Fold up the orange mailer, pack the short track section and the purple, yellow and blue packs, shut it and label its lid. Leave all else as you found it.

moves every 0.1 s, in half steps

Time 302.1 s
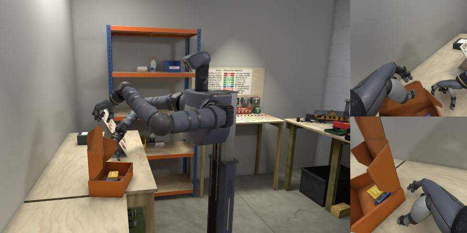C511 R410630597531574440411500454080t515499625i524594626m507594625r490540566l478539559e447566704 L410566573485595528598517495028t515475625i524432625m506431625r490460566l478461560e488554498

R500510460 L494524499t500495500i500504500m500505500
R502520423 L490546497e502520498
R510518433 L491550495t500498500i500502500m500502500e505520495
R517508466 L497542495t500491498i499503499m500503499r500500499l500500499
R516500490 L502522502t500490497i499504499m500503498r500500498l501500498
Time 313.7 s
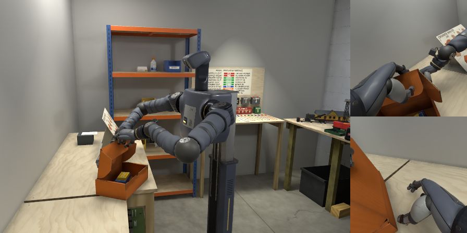C511 R412633584531574440411500454077t516502625i524595626m507594625r490540566l478539559e443574697 L435599572467585540589542484036t516472622i524420625m506421625r490459558l478460554e513571478

Rt499497500 L496492499494500471500t499533500i500493500m500491500l501502503
L494492499494500473500t499522498i500503500m500501500r500500503l501501503
L492492501496500473500t499501500i500506500m500505501r500500503
L491492503496500473500t500489501i500504500r500500504
L490492500494500473500t500486502m500504500r500500504l500500501
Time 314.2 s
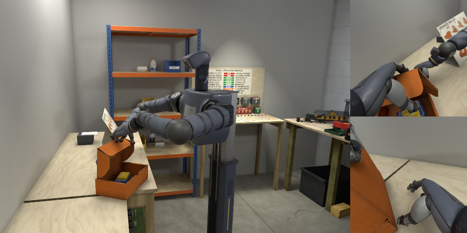C511 R412633584531574440411500454080t515499625i524595626m507594625r490540566l478539559e443574697 L434597572490593536597517483070t515499623i524415625m506413625r490460564l479461558e505555481

L490492500494500471500t500491501i500503500r500500505l500500501
L488488502495500469500m500505500r500499504l500500501
L486484502495500467500t500498500i500503500m500506500
L483480504498502473500i500503500r500498503e473470528
L483476504498502484500m500506499
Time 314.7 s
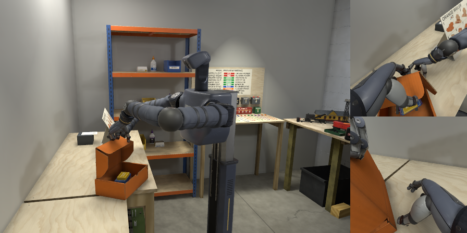C511 R412633584531574440411500454080t515499625i524595626m507594625r490540566l478539559e443574697 L431593572516593532598489483058t515490624i524417625m506417626r490460568l479461559e497546488

L479462503i500500501r499499501
L475448504i500499500m500499500r500500499
L483458504m500497500r500500498
L493484503r500500498
Lr500500498
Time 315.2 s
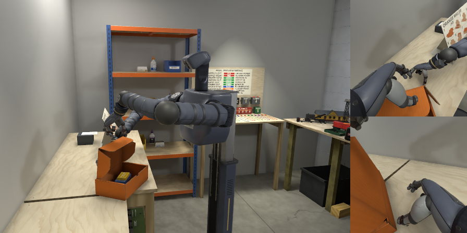C511 R412633584531574440411500454080t515499625i524595626m507594625r490540566l478539559e443574697 L427584573519593531597486482058t515490624i524417625m506417625r490459568l479461559e494541492

hold
hold
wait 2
L502498498
hold
hold
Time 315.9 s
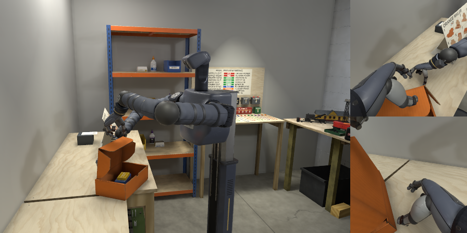C511 R412633584531574440411500454080t515499625i524595626m507594625r490540566l478539559e443574697 L427584573519593531598486483058t515490624i524417625m506417625r490459567l479461559e494541492

hold
R515480537498500512500t500505500i500495500m500493500 L535486467495502503500t500493500i500507500m500507500
R526462569494500523500t500510500i500490500m500488500 L568474438489506506500t500488500i500512500m500512500
R531460563494500527500t500510500i500490500m500488500 L570474442489506508500t500498500i500501500m500502500e562478449
R528470541494500527500t500510500i500490500m500488500 L551486457493504507500t501488498i499505499m500504499r500500498l500499499e548486465
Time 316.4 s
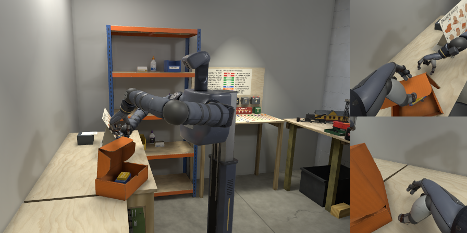C511 R416627595520576438412486454063t515507625i524586626m507584625r490540566l478539559e452570708 L437580563515595525598490481041t515482624i524425625m506425625r490459567l479461559e504538483

R518478531492500527500t500509500i500490500m500488500 L534494463493504503500t500499500i500503500m500503500r500500499l500499501
R514482530492500527500t500509500i500489500m500488500 L528498462494504501500t500497500i500505500m500505500
R518478529494500527500t500509500i500488500m500488500 L530498462493504503500t500502501i500500501m500501501
R524474526493500529500t500509500i500488500m500495500e537486526 L532504462495504503500t501483497i499507499m500507498r500500499l501500499
R527472522493500529500t500511500i500493500m500495500 L530510462495504503500t500499500i500501500m500501500r500501500l501500500
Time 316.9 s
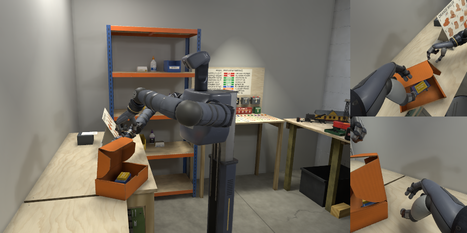C511 R421621603500575433419461456033t515520625i524570626m507567625r490540566l478539559e464569717 L446579553513597520597492478034t515477624i523428625m506428625r490459566l479461560e516539475

R523472522493500529500t500503499i500496499m500497499 L524514461493504503500t500492499i500506499m500505499l500500499
R521476523494500527500t501515496i499491497m499491497r500500498l500500498 L522516461493502503500t499507501i501497500m500498501r500500501l500500501
R529468525493500535500t500504499i500497499m500498499r500500499l501500500 L522534461493504505500t500505501
R545450523488498549500t501516496i499493498m500495498r500500498l501501499 L521564457491506507500e542530480
R556432521485498558500t499495502i500504502m500504502r500500501l500500501 L515590458489506508500e535538483
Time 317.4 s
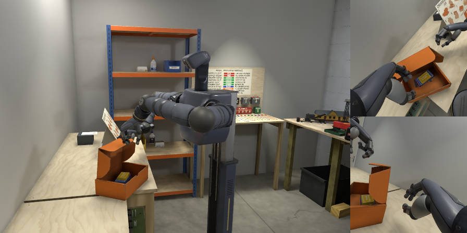C511 R428611609476565428438433460013t516533623i523561624m506562624r490540565l479539559e466554720 L452588542508599513597495474033t515477624i524429625m506429625r490460566l479461560e527544469

R550422516484498564500t499495502l500500501 L507606469489506508500e520542491
R532420505484500566500 L499614480487508508500
R504422486484500566500 L494616487486508510500
R489434478487502557500 L493598493489506508500
R490466486493502531500 L498552498493502505500
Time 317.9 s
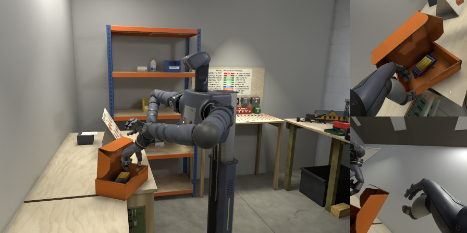C511 R434589608447531421487405471021t515529625i523565626m506565625r490540566l479539560e466554720 L452618535501600501595499468034t515478624i524428625m506429625r490460566l479461560e529557468

R496490497 L500514500
R500498500500500502500
L500498500
hold
hold
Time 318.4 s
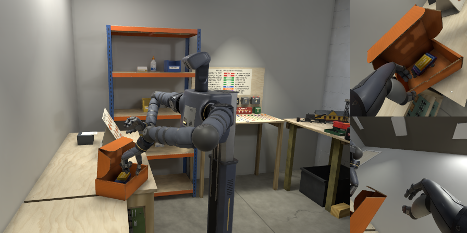C511 R433587608445528421491404472021t515529625i523565626m506565625r490540566l479539560e466556720 L452620535500600500595500469034t515478624i524428625m506429625r490460566l479461560e529558468

L500518502t500497500i500501500m500502500
L500536502t500494500i500504500m500505500
L500542502
L500542500
L500544500t499500500m500499500
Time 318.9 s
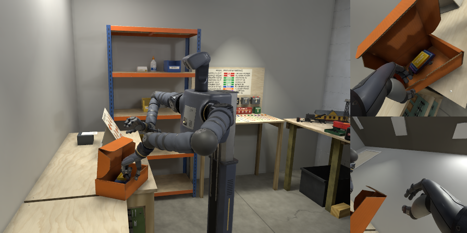C511 R433587608445528421491404472021t515529625i523565626m506565625r490540566l479539560e466556720 L452628536500600500595500468024t515472624i524432625m506434625r490460566l479461560e528563469

L500540500t500492498i499503500m500504499r500500499l500500499e497516504
L500524500t500499500i500502500m500501500r500500499
L500508500t501493498i499502500m500504499
Lt501485495i499507498m500507497r500500497l500500498
R500500500 Lt500499501i500502501m500503501r500500501l500501500
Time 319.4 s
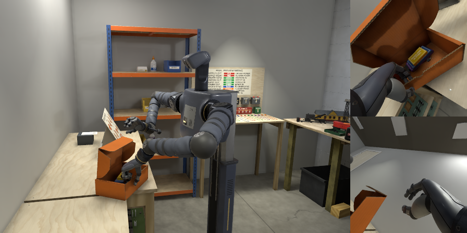C511 R433587608445528421491404472021t515529625i523565626m506565625r490540566l479539560e467556720 L452634536500600500595500469013t516464622i523436625m506438624r490460565l478461559e527566470

Lt499502502i501502501m500502502
Lt499511503i501501501m500501502
Lt500507501i500505500m500504500
Li500505500m500506500
Li500505500m500505500
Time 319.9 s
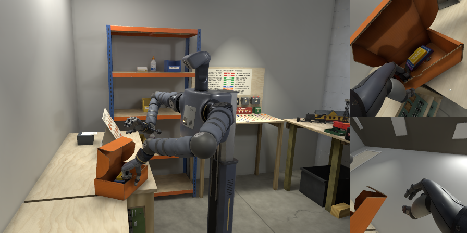C511 R433587608445528421491404472021t515529625i523565626m506565625r490540566l479539560e467556720 L452634536500600500595500469014t515471624i524441625m506443625r490460566l478462559e527566470

Li500505500m500505500
Li500506500m500500499
Li500506500
Lt500494499i499502499m500503499l501499500
Lt502480494i498507496m499510496r500500498l501499499
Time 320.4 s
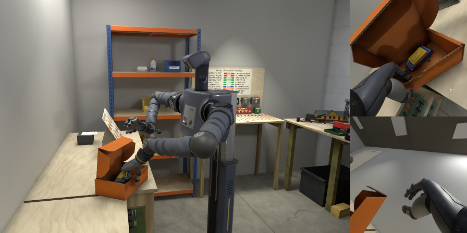C511 R433587608445528421491404472021t515529625i523565626m506565625r490540566l479539560e467556720 L452634536500600500595500469009t515470624i524447626m506445625r490460566l478461559e527566470

Lt504467486i496514492m498517492r500500497l501500497
Lt505463479i496518490m498519488l501500497
Lt505466481m498517489r500500497
L500498502t505465481i496518491m496518489r500500497l501500497
L491500505500498500500m497519489
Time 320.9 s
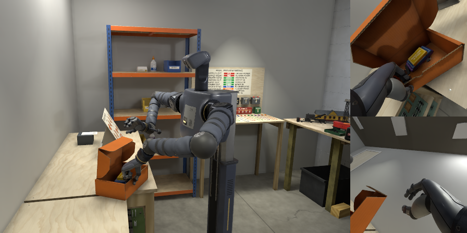C511 R433587608445528421491404472021t515529625i523565626m506565625r490540566l479539560e467556720 L452634536500600500595500468000t515461622i522450624m506450624r490460562l479461556e527566470

L482500509500494500500r500500497
L476500512500490500500t505465480r500500497l500500498
L471500516500488500500
L469500517500486500500
L469498517500486500500m497519488r499499498l500499499
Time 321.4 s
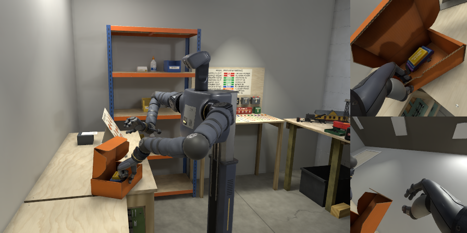C511 R433587608445528421491404472021t515529625i523565626m506565625r490540566l479539560e467556720 L445634539500600500597500477000t515462623i522450624m507450624r491460559l479461553e520568473

L467498517500486500500
R499502496 L465500519500486500500
R485508479498500502500 L467500519500486500500i496517491r500499499l500499499
R472514461 L471500518498486500500
R467518452497500504500 L476500514498488500500e471502520
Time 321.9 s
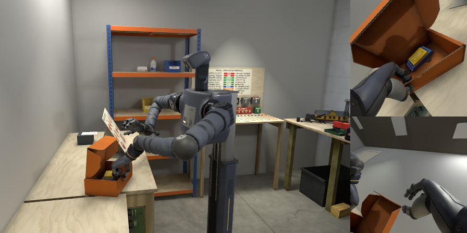C511 R430589603445527421492404473021t515529625i523565626m506565625r490540566l479539560e470569720 L436634544500600500600500490000t515462623i523450624m507450624r490459557l478459551e511571479

R467518450497498504500 L478500511500492500500r500499499l500499499e478498515
R467518450497498504500 L487500506
R469516453498500502500
R482510469498500502500
R496504489
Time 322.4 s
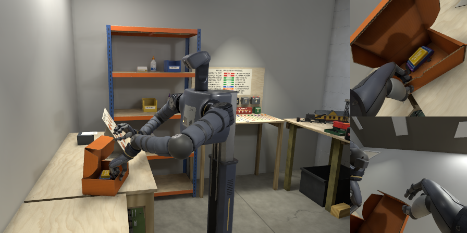C511 R422593591445523420495403476021t515529625i523565626m506565625r490540566l479539560e471593711 L433634546500600500600500494000t515462623i523450624m507450624r490458556l478458550e507571481

hold
hold
R481500469502502502500
R463498440501504506500
R466498442
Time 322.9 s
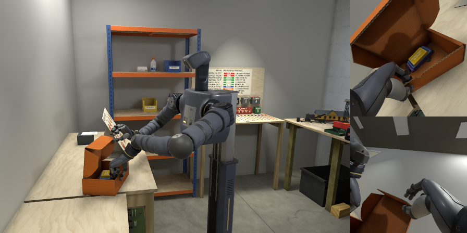C511 R418593585443522421497403475021t515529625i523565626m506565625r490540566l479539560e469601704 L433634546500600500600500494000t515462623i523450624m507450624r490458556l478458550e507571481

R479498464t500506500i500494500m500496500
R492498487t500507500m500495500
R498500498t500507500i500493500m500495500 Li495516491m497519487r500499500
Rt500506500i500493500m500495500
Rt500506500i500493500m500495500
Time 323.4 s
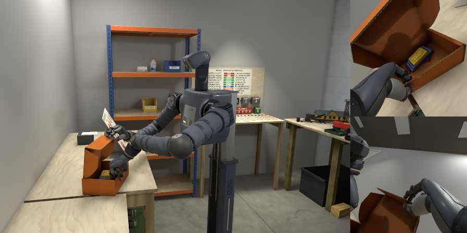C511 R415593580443522421497403475008t515536625i523557626m506559625r490540566l479539560e468605700 L433634546500600500600500494000t515462623i524451624m507450624r490458556l478458550e507571481

Rt500506500i500493499m500495500
R500498500500500498500t500506500i500498499m500495500
R500490500497502481500t500502499m500495500
R498480500493502465500t501511496i498492497m500496498
R498478500492500458500t503527488i496483494m499489493r500500498l500500498e509508497
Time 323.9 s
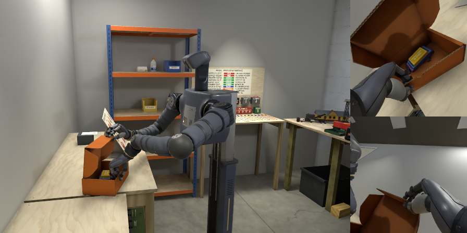C511 R415591580446528421483404478001t515539625i524554626m506555626r490540566l479539560e471608698 L433634546500600500600500494000t516462623i524451624m507450624r490457556l478458550e507571481

R498478500492500458500t506541477i494477490m499482488r500500497e476476509
R494478501492500458500t507544473i494476488m499481488l501500497e457454516
R491480503493500456500r500500497l501501497
R490480502493502454500r500500497
R490480502493504452500l501500498
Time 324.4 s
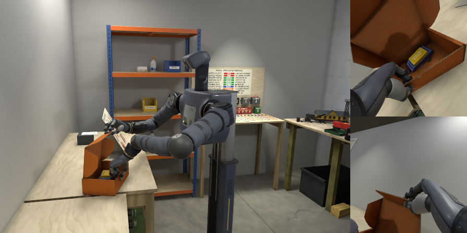C511 R413585580460540418446417486000t514541624i524552626m505553624r490540562l479540556e462598701 L433634546500600500600500494000t516462623i524451624m507450624r490457556l478458550e507571481

R488482502495504455500r500500497l500500498
R486482502495502455500
R483484504493502454500r500501497l500500498
R483484504493504454500
R481486503495504455500r500501498l500501498
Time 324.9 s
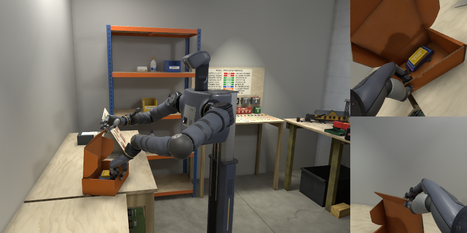C511 R410581580476548416416446493000t514541624i523552626m505553624r490541558l479540553e453588701 L433634546500600500600500494000t515462623i524451624m507450624r490457556l478458550e507571481

R482488501495504455500
R479490503495504455500e476464496
R479492503497504453500i494477488r499501499l500501499
R477494503497504453500
R477496503497504455500
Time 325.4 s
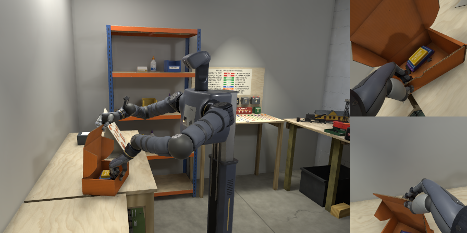C511 R404579581495551414401487498000t514541624i524552626m505554625r490542556l478541551e447580699 L433634546500600500600500494000t516462623i524451624m507450624r490457556l478458550e507571481

R477498503497504455500r500502499
R479500503497504455500 Lt506465480m497520486
R486502502499504469500
R494502499500502488500
R500502500
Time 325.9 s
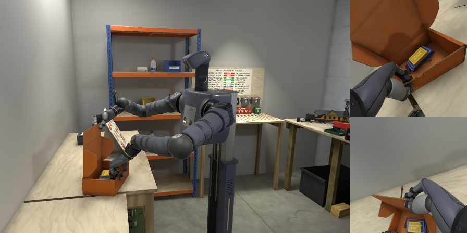C511 R400578581507548413401517502000t514541624i524551626m505554625r490543556l478541551e444578696 L433634546500600500600500494000t516462623i524451624m506450624r490457556l478458550e507571481

hold
hold
R496504501500500488500
R489506504498500475500
R485506504499500469500
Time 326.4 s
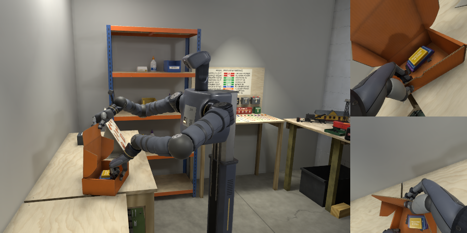C511 R399578581512546412404528502000t514541624i524551626m505554625r490543556l478541551e443577695 L433634546500600500600500494000t516462623i524451624m506451624r490457556l478458550e507571481

R484508502499500467500
R490508502499500478500 L500500500
Rt507537479i494481490m500484490
R510502502501498518500t502517494i498492497m500493497
R522498499503496547500t500499500i500501500m500501500
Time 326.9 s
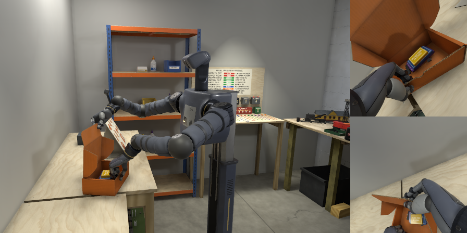C511 R399579581514546412405530501000t514540625i525552626m505554625r490543556l478541551e442577694 L433634546500600500600500494000t516462623i524451624m506451624r490457556l478458550e507571481

R535498499506496568500t500498500i500502500m501502500
R541502498508494578500t499497500i500503500m500503500
R543506496507492584500t499497500i500503500m500504500e531524523
R543508495507492584500t500490499i499511499m500510500r500498504l500500502e534536517
R541514494508494580500t501484499i499517499m500518500r500499503l500499503e537550510
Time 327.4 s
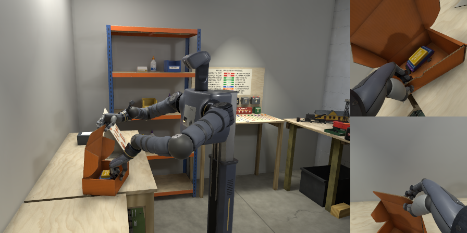C511 R408580581482551416409459495013t514533625i524560626m505562625r490542557l478541552e450583700 L433634546500600500600500494000t516462623i524451624m506451624r490457556l478458550e507571481

R537518496507494576500t501478499i500524499m501524500r500498507l501498506e542556506
R531518497506496566500t501479500i500521500m501521500r500500504e542554504
R524518500506496554500t500486500m501511500r500500504l500500503
R530504529503498533500r500500502l500500502
R539486563500500510500r500500502l500500502
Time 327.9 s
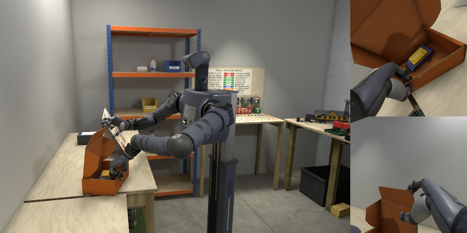C511 R415583585462542418437423490060t515509624i524584625m506584625r490542563l478540558e461593704 L433634546500600500600500494000t516462623i524451624m506451624r490457556l478458550e507571481

R515490575499504482500
R473514571496508457500r500499501e510396554
R448534561494510445500r500499501l500500501
R443548552495512441500
R450560535497512441500r500499501
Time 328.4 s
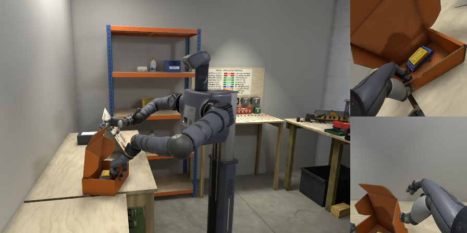C511 R407591602476553418410457498060t515509624i524584625m506584625r490541565l478539559e465569717 L433634546500600500600500494000t516462623i524451624m506451624r490457556l478458550e507571481

R459572516497512443500
R468580497497512443500
R479580481497512443500
R491554478498508461500
R500522490
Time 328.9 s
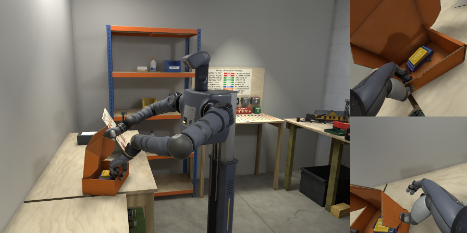C511 R401609600493557418400500508060t515509624i524584625m506584625r490540566l478540559e460577712 L433634546500600500600500494000t516462623i524451624m506451624r490457556l478458550e507571481

hold
R502498502502500500500
hold
hold
R507502479t500502500i500498500m500498500
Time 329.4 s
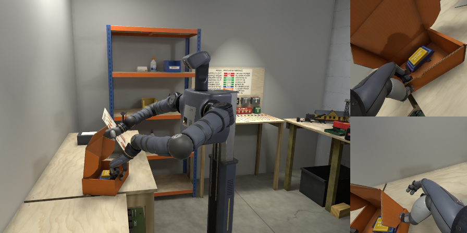C511 R401609600493558418400500508060t515509624i524584625m506584625r490540566l478540559e460577712 L433634546500600500600500494000t516462623i524451624m506451624r490457556l478458550e507571481

R514502460t501507500i499497500m500497500
R513498455t500503500
R510492461t501511500i499495500m500495500r500500499l501500499e482526471
R507490467t502523496i499488499m500488498r500500497l501500498
R507490471t502529494i499485498m500486497l501500497
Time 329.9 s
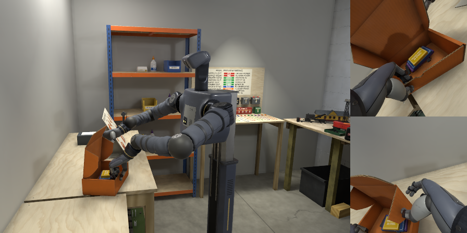C511 R404607589493557418400500508033t516526623i523574625m506574624r490540564l479540558e456586704 L433634546500600500600500494000t516462623i524451624m506451624r490457556l478458550e507571481

R502494472t504536488i499479496m499481495r500500497
R500496474t502520493i499486497m499488497r500500497l501500498
R498498475t501506499i500490498m500493499r500500497l500500498
R497496477t500494504i500495500m500499502
R497498481t500490505i500497500m500503502r500501500
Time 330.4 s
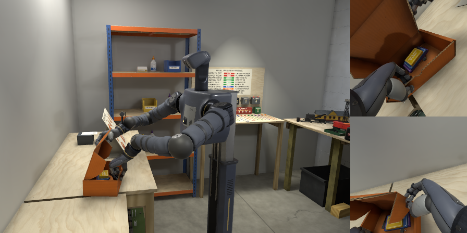C511 R404606583493558419400500508000t515547617i523563624m506560622r490540560l479540555e452591698 L433634546500600500600500494000t517463623i524450624m506452623r490457556l478458550e508571481

R496500483t500484506i500500501m500504503r500500503l500500502
R496502485t500482506i501503501m501505503r500500504l500499504
R498502486t500489504i501504501m501502502r500500505l500499504 L502500502500500500500
R500500488t501503500i500498499r500501502l500500502
R501500492t502517496i499491498m500494498r500501499l500501499 Lt503464480m498516488
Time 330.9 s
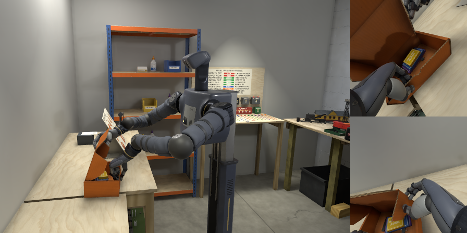C511 R402606580493558419400500508019t515533623i524569625m506564625r491540565l478539559e451593694 L433634545500600500600500495000t517463623i524449624m506453623r490457556l478458550e508571481

R501500494t504530488i498483495m499488495r500500497l501500497 L499500504
R503500496t505531484i497480494m499486493l501500498
R502502514t503513493i498489496m500496497r500500499
R501504535t501484504i500503500m500511502r499500502l500500502
R504504555t500468507i501512501m501519504
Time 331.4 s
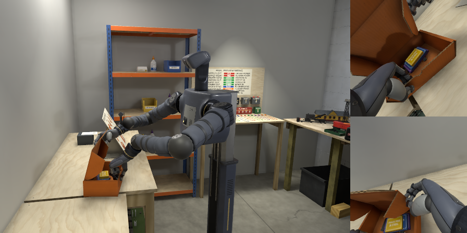C511 R402607585493557418400500508002t516546619i523564624m506561622r490540564l479539557e452591697 L433634546500600500600500494000t517462623i524450624m506452623r490457556l478458550e508571481

R507504570t500464507i501515501m500518504
R507506576t499477504i500512501r500500502l500500502
R505504570i500504501m500504501l500500501
R504502543t500499500
Ri500499500
